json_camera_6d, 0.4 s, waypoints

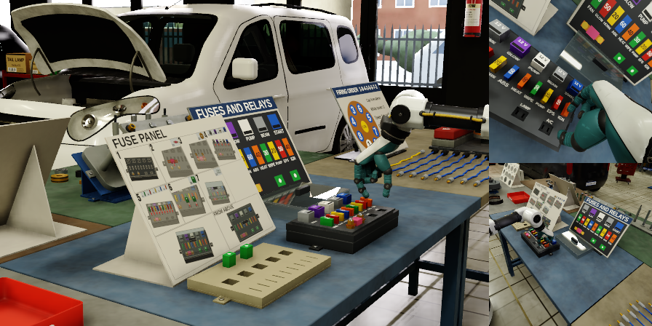R 314 71 1616, 14 99 9, -82 7 57, 22, tips 15 19 124, 16 69 125, 6 43 74, -10 40 66, -21 39 59. Base. Camera 457, 1 -98 -19
{"arm": {"position": [0.314, 0.071, 1.616], "rotation": [-0.554, 0.152, -0.819, -0.821, 0.066, 0.568], "gripper": 0.022, "thumb": [0.015, 0.019, 0.124], "index": [0.016, 0.069, 0.125], "middle": [0.006, 0.043, 0.074], "ring": [-0.010, 0.040, 0.066], "little": [-0.021, 0.039, 0.059]}, "base": [0.000, 0.000, 0.000]}

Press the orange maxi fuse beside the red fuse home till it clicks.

{"arm": {"position": [0.317, 0.082, 1.618], "rotation": [-0.555, 0.153, -0.818, -0.818, 0.080, 0.570], "gripper": 0.025, "thumb": [0.015, 0.020, 0.124], "index": [0.014, 0.077, 0.126], "middle": [0.006, 0.043, 0.074], "ring": [-0.010, 0.040, 0.065], "little": [-0.021, 0.039, 0.059]}, "base": [0.000, 0.000, 0.000]}
